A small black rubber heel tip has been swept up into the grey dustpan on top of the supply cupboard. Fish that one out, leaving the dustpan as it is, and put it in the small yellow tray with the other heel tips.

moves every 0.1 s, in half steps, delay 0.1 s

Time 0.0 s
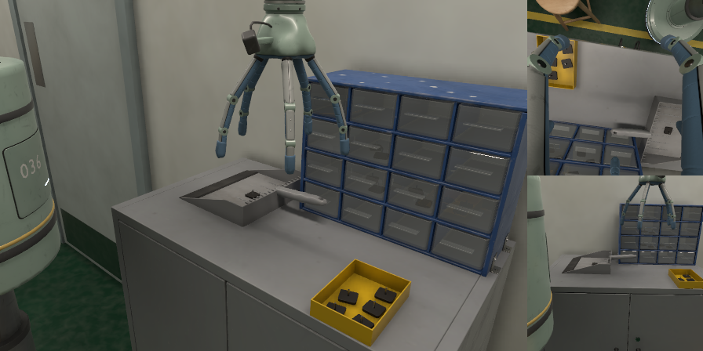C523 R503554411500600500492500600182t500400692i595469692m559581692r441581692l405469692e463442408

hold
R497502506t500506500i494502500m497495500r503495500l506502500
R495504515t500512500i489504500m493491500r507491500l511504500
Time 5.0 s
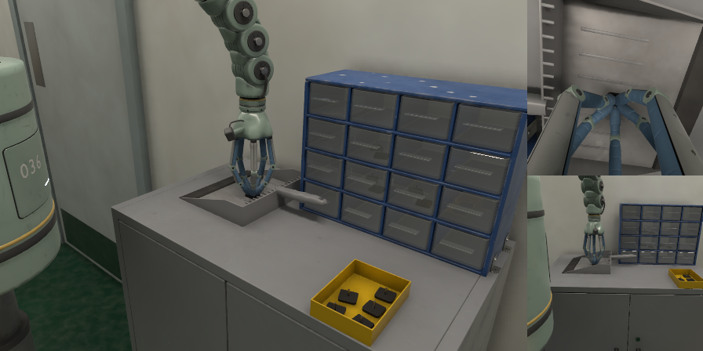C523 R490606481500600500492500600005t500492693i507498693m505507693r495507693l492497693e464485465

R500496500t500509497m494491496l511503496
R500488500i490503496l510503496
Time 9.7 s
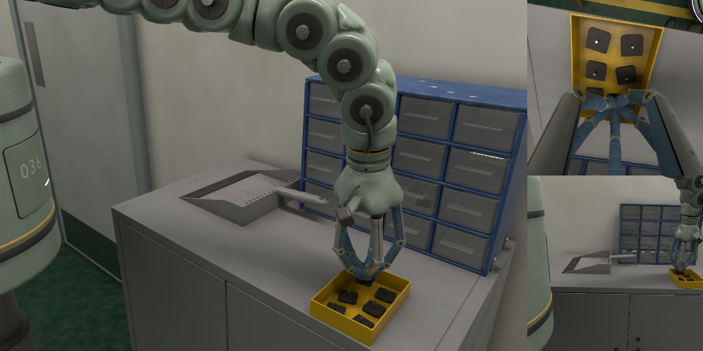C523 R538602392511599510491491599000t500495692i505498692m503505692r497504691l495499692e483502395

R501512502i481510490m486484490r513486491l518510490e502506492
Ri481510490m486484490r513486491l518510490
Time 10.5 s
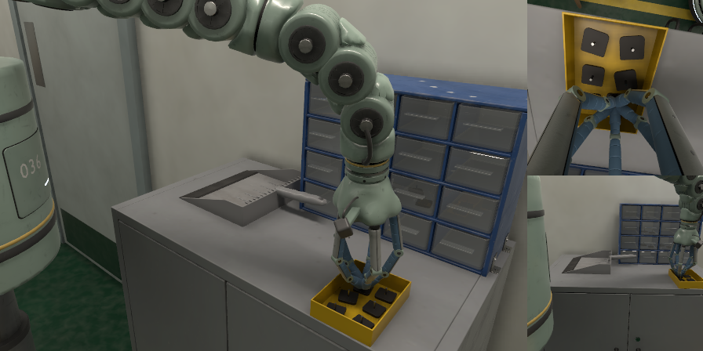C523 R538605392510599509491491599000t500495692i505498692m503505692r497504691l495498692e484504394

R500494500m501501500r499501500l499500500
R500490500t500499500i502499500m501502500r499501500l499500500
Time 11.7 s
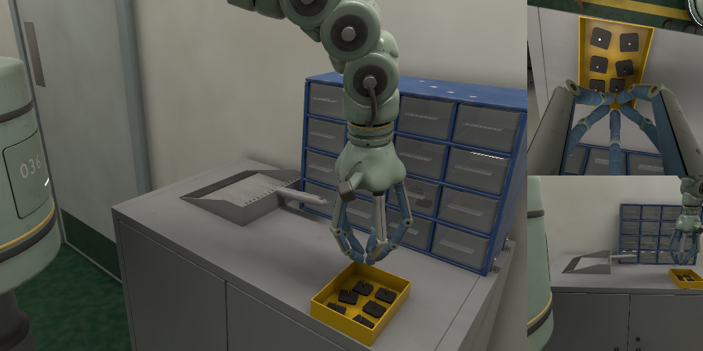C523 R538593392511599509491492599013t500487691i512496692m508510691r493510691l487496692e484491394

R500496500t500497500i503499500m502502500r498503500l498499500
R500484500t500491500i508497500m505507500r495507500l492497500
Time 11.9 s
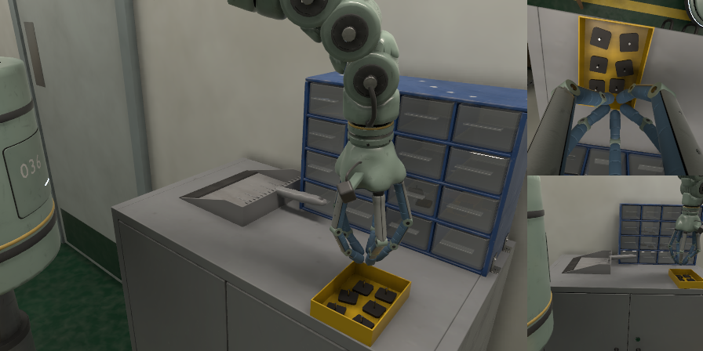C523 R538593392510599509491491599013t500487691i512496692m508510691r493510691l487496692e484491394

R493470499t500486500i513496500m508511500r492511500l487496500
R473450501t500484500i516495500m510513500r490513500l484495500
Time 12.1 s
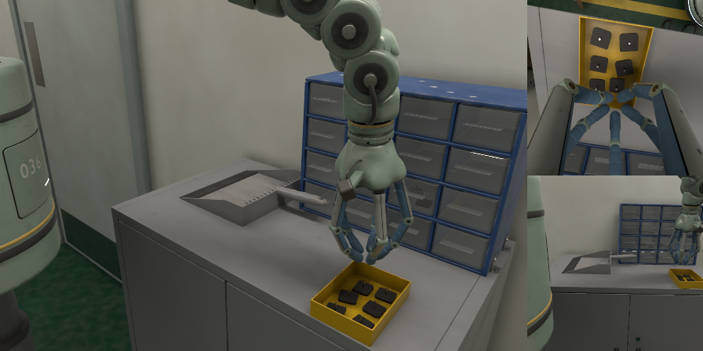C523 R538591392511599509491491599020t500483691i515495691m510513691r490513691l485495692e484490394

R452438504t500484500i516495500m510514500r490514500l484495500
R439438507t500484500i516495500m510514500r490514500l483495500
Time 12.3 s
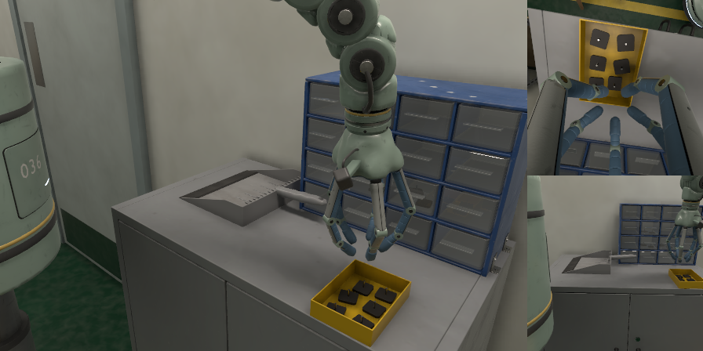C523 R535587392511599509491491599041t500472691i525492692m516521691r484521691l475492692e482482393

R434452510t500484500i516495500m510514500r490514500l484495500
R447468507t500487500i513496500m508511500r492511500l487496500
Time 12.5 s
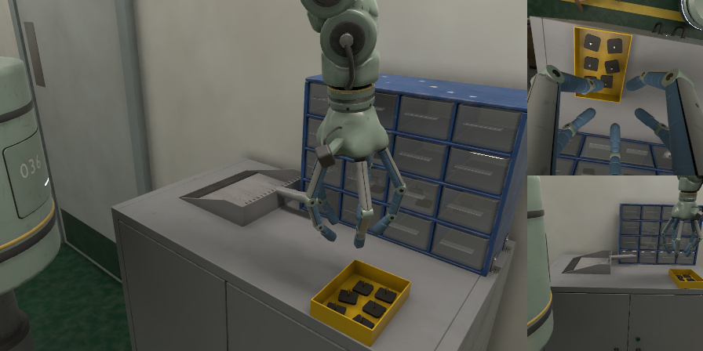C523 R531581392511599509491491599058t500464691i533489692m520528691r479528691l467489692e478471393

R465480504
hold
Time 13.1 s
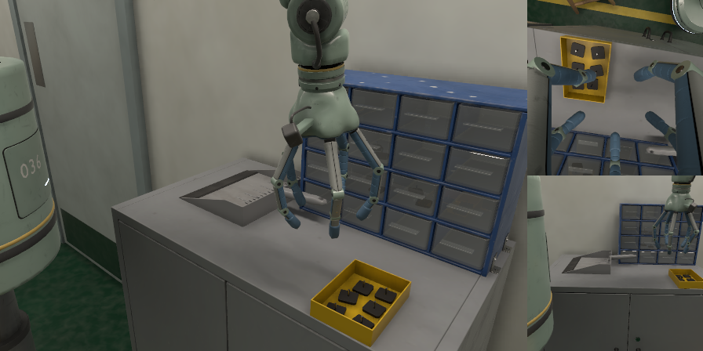C523 R520575393511599509491491599090t500449691i548484692m530541691r470541691l452484692e473462392

hold
hold
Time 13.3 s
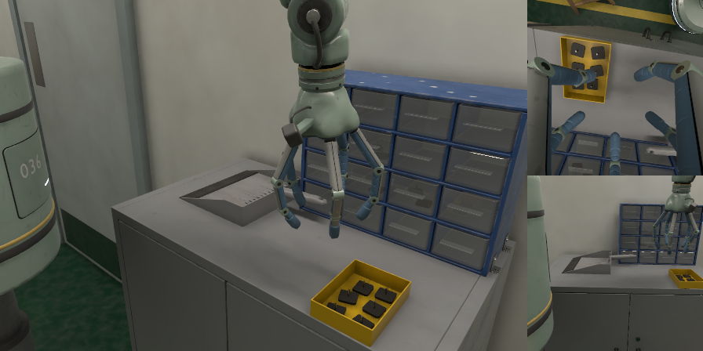C523 R520575393511599509491491599090t500449691i548484692m530541691r470541691l452484692e473462392

hold
hold
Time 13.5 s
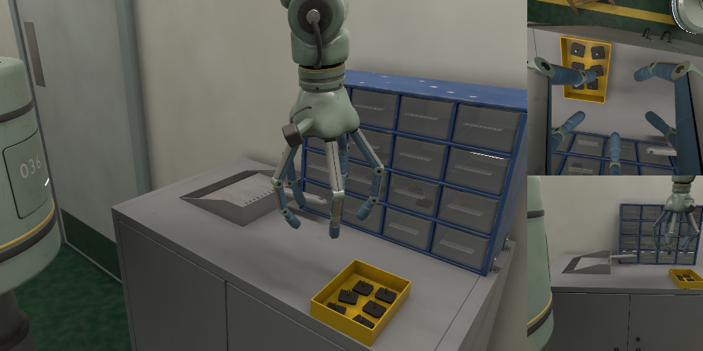C523 R520575393510599509491491599090t500449691i548484692m530541691r470541691l452484692e473462392

hold
hold
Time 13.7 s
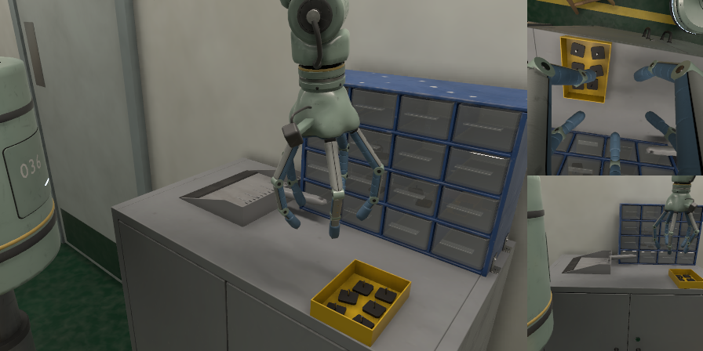C523 R520575393510599509491491599090t500449691i548484692m530541691r470541691l452484692e473462392

done
